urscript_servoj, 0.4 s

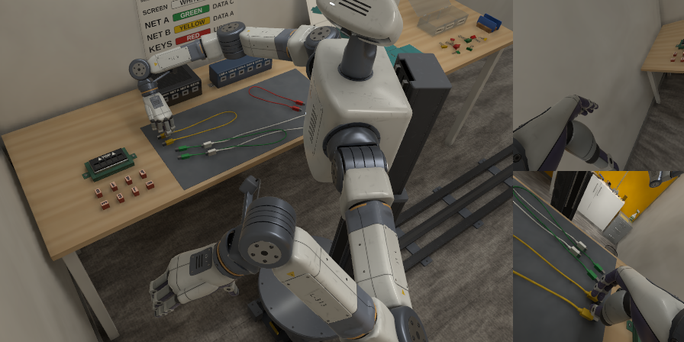R joints 66 41 -79 52 -65 90 66, 558 -312 45, -2 1 -100, -49 87 2, 11, tips 15 34 125, 23 60 126, 6 60 126, -10 40 66, -21 39 59. L joints -4 81 50 112 87 -101 16, 397 483 429, 0 0 -100, -100 0 0, 96, tips 15 12 123, 21 -106 124, 4 -106 125, -13 -107 122, -28 -104 102. Torso joints 711. Base. Camera 344 806 1097, -7 -66 -75, -100 5 4
servoj([1.1580, 0.7169, -1.3852, 0.9008, -1.1407, 1.5700, 1.1509]) # right
rq_move(225) # right
set_thumb([0.015, 0.034, 0.125]) # right
set_index([0.023, 0.060, 0.126]) # right
set_middle([0.006, 0.060, 0.126]) # right
set_ring([-0.010, 0.040, 0.066]) # right
set_little([-0.021, 0.039, 0.059]) # right
servoj([-0.0706, 1.4184, 0.8740, 1.9570, 1.5204, -1.7542, 0.2712]) # left
rq_move(0) # left
set_thumb([0.015, 0.012, 0.123]) # left
set_index([0.021, -0.106, 0.124]) # left
set_middle([0.004, -0.106, 0.125]) # left
set_ring([-0.013, -0.107, 0.122]) # left
set_little([-0.028, -0.104, 0.102]) # left
set_torso([0.711])
set_base([0.000, 0.000, 0.0000])

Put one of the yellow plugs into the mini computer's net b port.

servoj([1.1354, 0.6547, -1.3794, 0.7426, -1.1227, 1.6047, 1.0472]) # right
set_ring([-0.010, 0.041, 0.066]) # right
servoj([-0.0707, 1.4192, 0.8735, 1.9574, 1.5210, -1.7535, 0.2724]) # left
set_base([0.000, 0.000, -0.0003])
